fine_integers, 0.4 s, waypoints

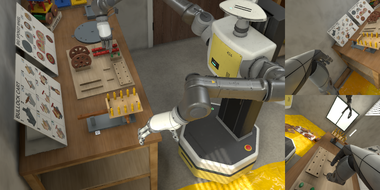R 578 -416 134, 2 4 -100, 29 96 5, 13, tips 15 30 134, 17 72 136, 7 47 80, -11 43 71. L 688 319 293, 0 0 -100, -86 52 0, 104, tips 9 10 133, 25 -112 135, 7 -113 135, -11 -113 131. Base. Camera 996 826 1174, -29 -60 -74, -88 47 -3
57832,-41637,13372,4560,30940,725,1347,1514,2987,13428,1692,7218,13590,705,4689,8009,-1066,4344,7135,68808,31927,29342,-15422,27317,18,10370,876,998,13307,2489,-11242,13486,650,-11260,13530,-1133,-11324,13129,0,0,0

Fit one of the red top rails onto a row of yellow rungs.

56915,-52533,6578,2843,31264,478,1355,1578,2982,13435,1681,7201,13585,618,4701,7972,-1064,4343,7144,68829,31901,29328,-15427,27327,21,10370,876,995,13308,2490,-11244,13485,651,-11259,13531,-1133,-11324,13129,2,1,-2
